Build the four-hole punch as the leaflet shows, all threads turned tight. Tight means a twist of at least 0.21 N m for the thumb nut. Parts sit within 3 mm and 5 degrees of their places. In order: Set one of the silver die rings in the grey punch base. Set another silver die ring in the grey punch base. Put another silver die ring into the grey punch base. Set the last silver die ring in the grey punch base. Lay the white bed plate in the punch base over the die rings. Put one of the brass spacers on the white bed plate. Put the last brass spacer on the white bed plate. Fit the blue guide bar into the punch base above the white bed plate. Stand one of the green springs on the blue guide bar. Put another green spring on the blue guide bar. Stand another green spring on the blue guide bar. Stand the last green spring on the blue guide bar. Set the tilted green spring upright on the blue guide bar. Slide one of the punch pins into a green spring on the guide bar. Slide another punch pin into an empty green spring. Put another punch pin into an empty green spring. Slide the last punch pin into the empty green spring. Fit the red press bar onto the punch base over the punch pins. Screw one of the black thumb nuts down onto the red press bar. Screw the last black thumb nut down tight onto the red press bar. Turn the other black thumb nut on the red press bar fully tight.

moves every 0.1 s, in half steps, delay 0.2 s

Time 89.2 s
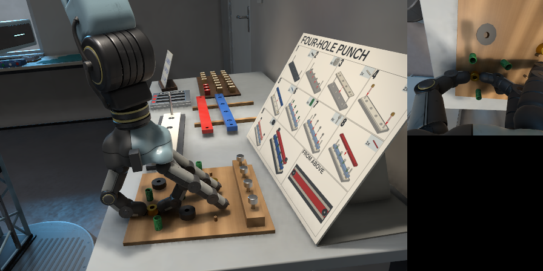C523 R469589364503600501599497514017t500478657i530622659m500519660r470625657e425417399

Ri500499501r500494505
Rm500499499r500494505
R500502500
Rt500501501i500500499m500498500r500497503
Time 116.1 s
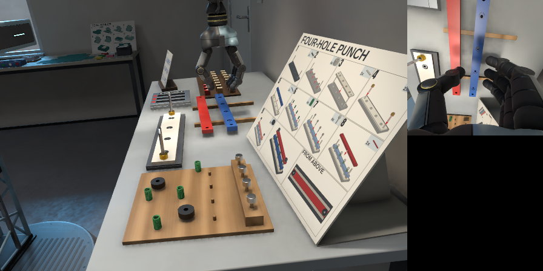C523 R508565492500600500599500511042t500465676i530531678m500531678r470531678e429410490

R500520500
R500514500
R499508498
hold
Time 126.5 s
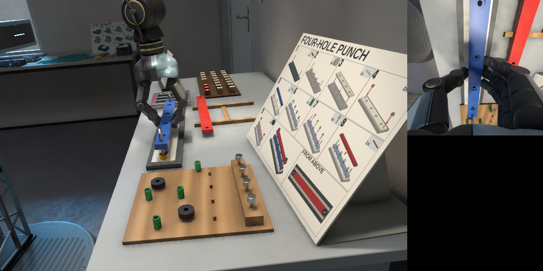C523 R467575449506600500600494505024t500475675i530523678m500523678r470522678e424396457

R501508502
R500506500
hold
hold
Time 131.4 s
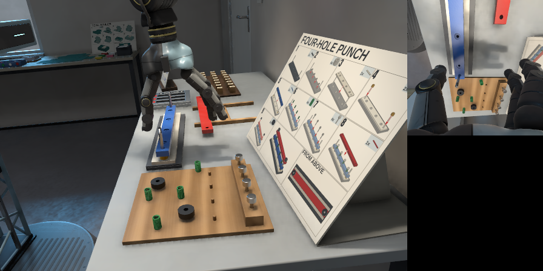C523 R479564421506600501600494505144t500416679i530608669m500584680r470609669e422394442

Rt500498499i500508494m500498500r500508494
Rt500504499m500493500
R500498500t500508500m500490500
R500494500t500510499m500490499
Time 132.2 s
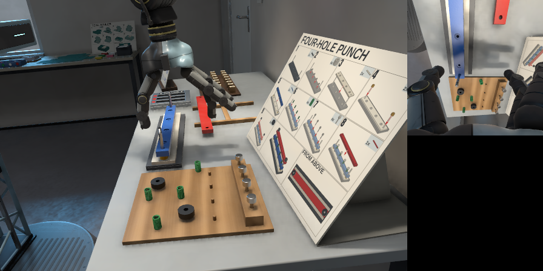C523 R479563421506600501600494505135t500419676i530625657m500577678r470625657e421393443

R499480498t500506499m500489500
R499476498t500507499m500489500
R501476497500496500500t500508499m500489500
R505484490500490500500t500508500m500489500
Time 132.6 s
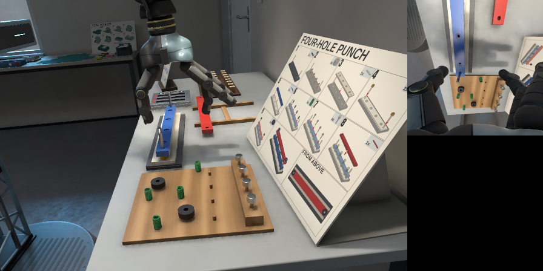C523 R479560421506600501600494505113t500428676i530625657m500564678r470625657e419391443

R508494480499484498500t500509500m500488500
R509502478499480498500t500509500m500488500
R509504478501478497500t500510500m500488500
R509506478501478497500t500510500m500488500
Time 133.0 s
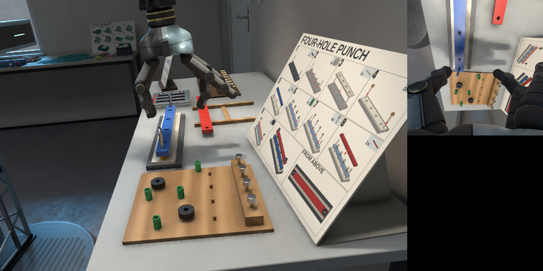C523 R480556419507600501599493512091t500436676i530625657m500550678r470625657e417389441

R511506475501478497500t500509500m500488500
R509508476499478498500t500509500m500488500
R509508478499478498500t500510500m500489500
R509506476501478497500t500511500m500489500
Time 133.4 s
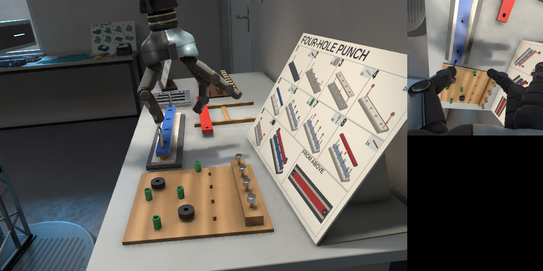C523 R482557414508600503596491528066t500447676i530625657m500536678r470625657e417391434

R511504475501478497500t500512500m500495500
R511506475499478498500t500512500m500495500
R509508478500478500500t500512500
R509508478500478500500t500512500
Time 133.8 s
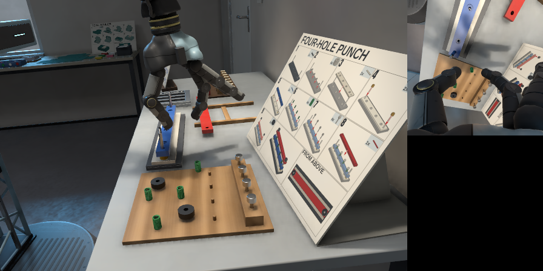C523 R484559409509600504589490544042t500458676i530625657m500524678r470625657e418393426

R509506476500478500500
R509504478500478500500t500505498i500498502m500491497r500499501
R510506480500478500500t500501500i500501500m500500499r500500499
R508510480500480500500t500503500m500502500
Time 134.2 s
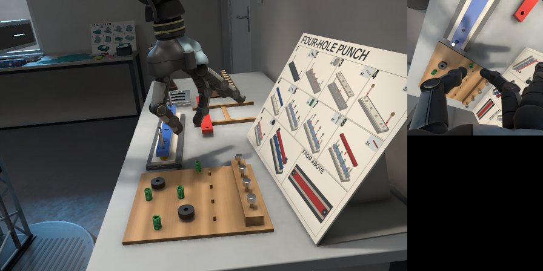C523 R487560404508600506579490560026t500472676i530625657m500521678r470625657e418396418

R508512480502484499500t500503499i500499501m500498499r500500499
R507516485501486497500t500509497i500495504m500487495r500499501
R504520488499490498500t500500501i500500499m500502501r500504496
R502520495500494500500t500499501i500502498m500504502
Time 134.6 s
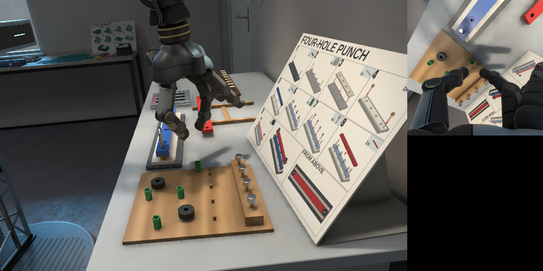C523 R489563400507599508570490571019t500475675i530624658m500518677r470620661e419400412

R503520497500496500500t500499502i500503497m500509504r500505496
R501520497m500504501
R499520498500498500500i500503497r500505496
R500516500i500506494r500504496
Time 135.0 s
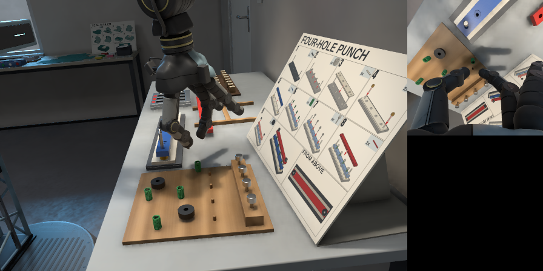C523 R489567398507599508567489574020t500476676i530620661m500519678r470620661e420403410

R499514498i500507494
R500514500
R500514500
R500512500
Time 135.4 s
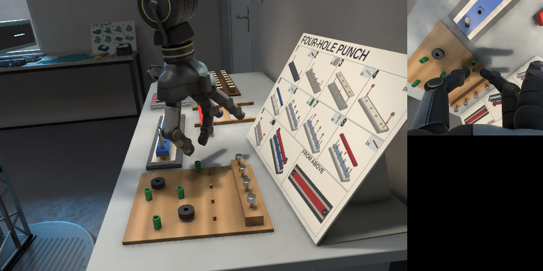C523 R489570398507599508566489574021t500477676i530619662m500521678r470624658e422405409

R500508500
R500508500
R500506500
R500506500
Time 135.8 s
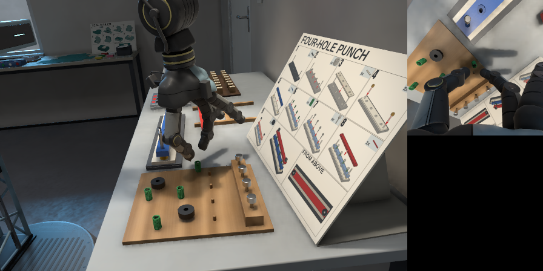C523 R489573398507599508566489574021t500477676i530625657m500521678r470625657e423407409

R500504500
hold
R500502500
hold
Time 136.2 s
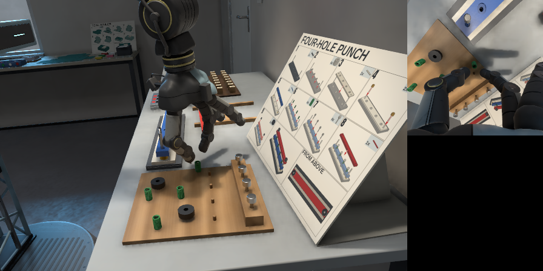C523 R489574398507599508566489574021t500477676i530625657m500521678r470625657e424408408

hold
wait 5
R497510503
R496522506
R498530505
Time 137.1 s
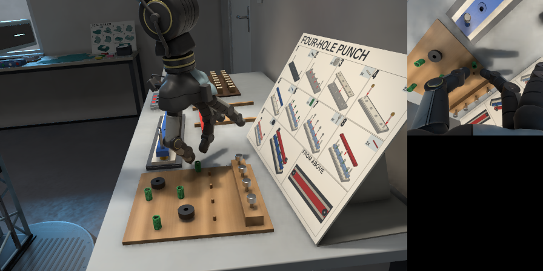C523 R489575398507599508566489574021t500477676i530625657m500521678r470625657e424408408

R501528502
R500522500
R498514501
R498506501
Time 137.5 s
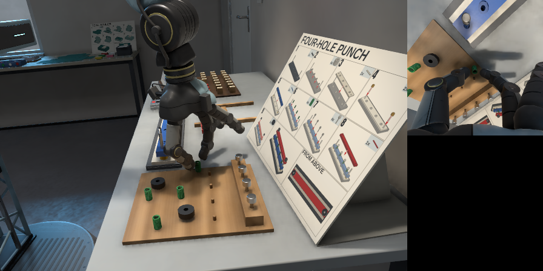C523 R489580399507599508566489574021t500477676i530625657m500521678r470625657e426412408

hold
R500500500t500502500m500499500
Rt500506500m500495500
hold
Rt500506500m500495500
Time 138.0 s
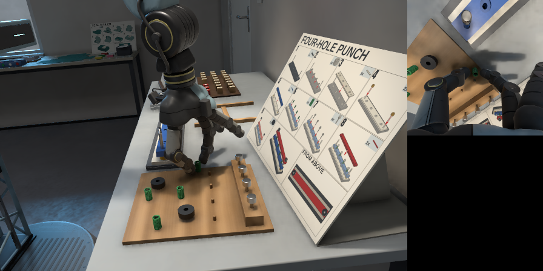C523 R489582399507599508566489574020t500477676i530625657m500521678r470625657e427413407

Rt500506500m500495500
Rt500501499m500498499
Rt500503498i500498502m500494497r500497503
Rt500505497i500493506m500491496r500493506
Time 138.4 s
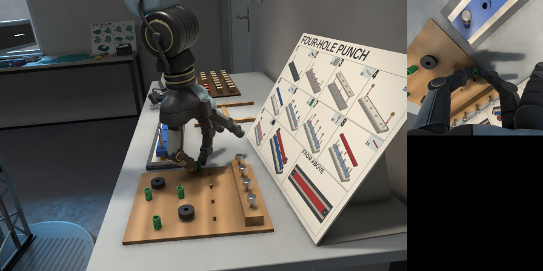C523 R489582399507599508566489574011t500483676i530625657m500517678r470625657e427413407

Ri500490508r500493506
Rt500506498i500491507r500492506
Ri500492506r500492506
Ri500492505r500492506
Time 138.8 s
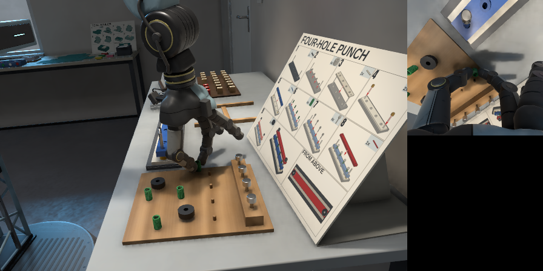C523 R489582399507599508566489574009t500483676i530619662m500515677r470619661e427413407

Ri500492505r500492505
Rt500505498i500492505r500492505
R500494500i500492505r500492505
R500488500i500492504r500492505
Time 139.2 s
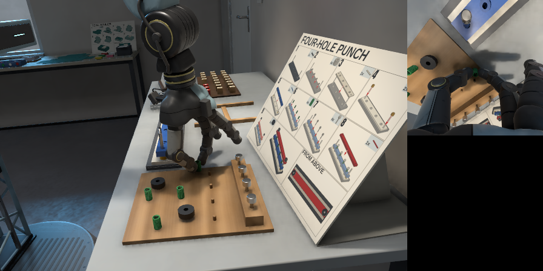C523 R489582399507599508566489574009t500484676i530607670m500516677r470609669e427413407

R500484500r500492504
R500484500
R500480500i500496502r500496502
R500474500r500496501
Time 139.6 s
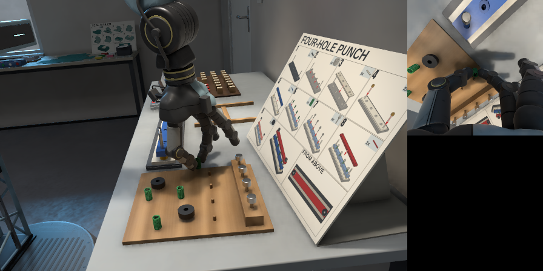C523 R489580399507599508566489574009t500484676i530599674m500516677r470600674e426412408

R500476500
R500486500
R500496500
R500498500
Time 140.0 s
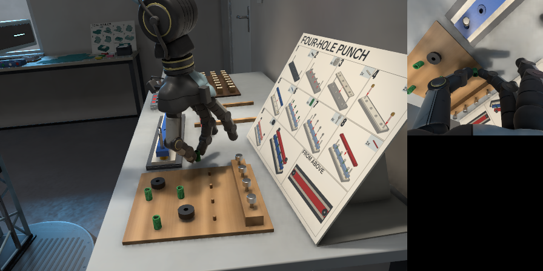C523 R489575399507599508566489574009t500484676i530595676m500516677r470594676e424408408

hold
hold
R499488503
R497474510
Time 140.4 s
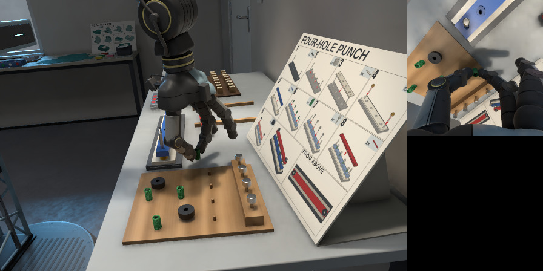C523 R489575399507599508566489574009t500484676i530595676m500516677r470594676e424408409

R488460534501500504500
R478454558504500507500
R472450579506500506500e479454543
R467448588507500508500e478454546
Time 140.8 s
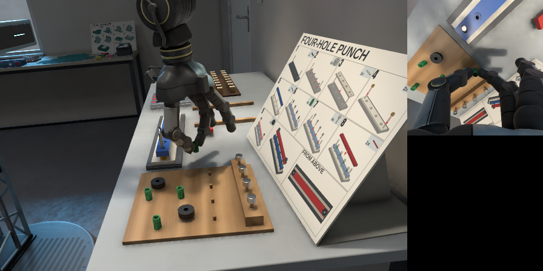C523 R487569404505599509566490574009t500484676i530595676m500516677r470594676e420401413

R466452592508500510500e479458543
R467460594510500509500e482466540
R466474598510500509500e488474538
R463486602510500511500
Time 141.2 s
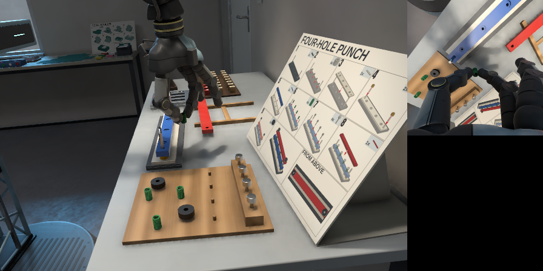C523 R481559420501599513567490574009t500484676i530595676m500516677r470594676e417394420

R465496601510500509500
R466504596508500510500
R469512587508498510500
R475518570507500508500
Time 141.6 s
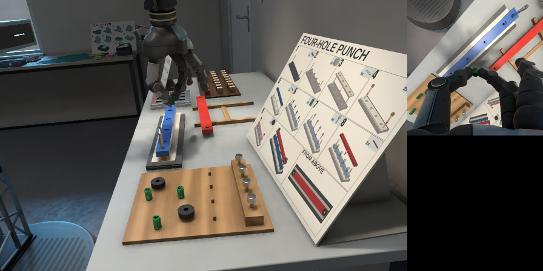C523 R473555442494598519568490573009t500484676i530595676m500516677r470594676e415389428

R486528541
R493536517503500501500
R498532505
R500520500
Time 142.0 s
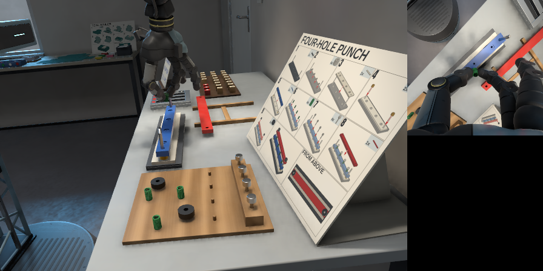C523 R467560457489597523568491572009t500484676i530595676m500516677r470594676e419393432

R499508498
hold
R500500500
hold
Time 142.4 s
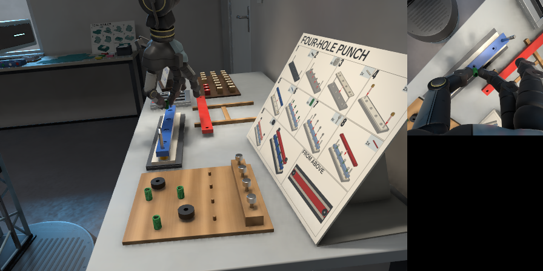C523 R467564457489597524568490573009t500484676i530595676m500516677r470594676e421395432

hold
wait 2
R500512500501500504500
R501524502504500505500
R501530504504500505500
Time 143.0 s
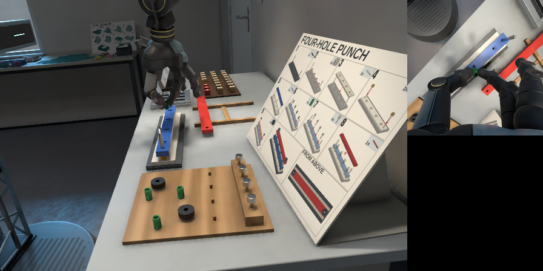C523 R467564457489596524568490573009t500484676i530595676m500516677r470594676e421395432

R501528502502500506500
R499524503
R500518500
R502512499
